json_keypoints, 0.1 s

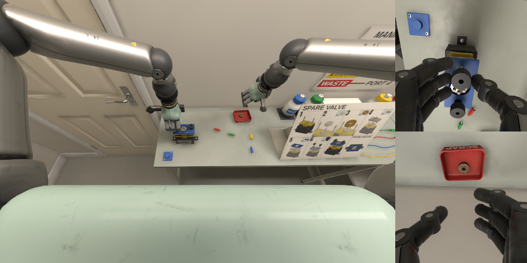R 597 -276 169, 36 -3 -93, -9 99 -6, 35, tips 0 -27 145, 23 25 146, 0 26 147, -23 25 146. L 462 106 153, 0 0 -100, 100 1 0, 24, tips 0 22 145, 23 -19 147, 0 -20 147, -23 -19 147. Base. Head 0 60. Camera 123 -1 680, 50 0 -87, 0 -100 0
{"right": {"points": [554.0, -272.7, 280.8, 599.6, -303.5, 170.7, 594.6, -248.5, 167.1], "thumb": [0.0, -27.1, 145.1], "index": [23.0, 25.2, 146.1], "middle": [0.0, 26.0, 147.0], "ring": [-23.0, 24.6, 146.2]}, "left": {"points": [462.6, 105.1, 273.3, 484.4, 105.9, 153.3, 440.5, 105.3, 153.3], "thumb": [0.0, 21.6, 145.2], "index": [23.0, -18.9, 146.6], "middle": [0.0, -20.0, 147.1], "ring": [-23.0, -18.7, 146.6]}, "base": [0.0, 0.0, 0.000], "head": [0.000, 1.049]}

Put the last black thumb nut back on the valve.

{"right": {"points": [554.0, -272.7, 280.7, 599.7, -303.6, 170.6, 594.7, -248.5, 167.0], "thumb": [0.0, -27.2, 145.1], "index": [23.0, 25.3, 146.0], "middle": [0.0, 26.3, 147.4], "ring": [-23.0, 24.9, 146.3]}, "left": {"points": [462.7, 104.3, 271.6, 482.7, 105.2, 151.6, 442.5, 104.6, 151.6], "thumb": [0.0, 19.5, 144.6], "index": [23.0, -18.6, 146.9], "middle": [0.0, -17.8, 146.6], "ring": [-23.0, -18.3, 146.9]}, "base": [-0.1, 0.0, 0.000], "head": [-0.002, 1.046]}
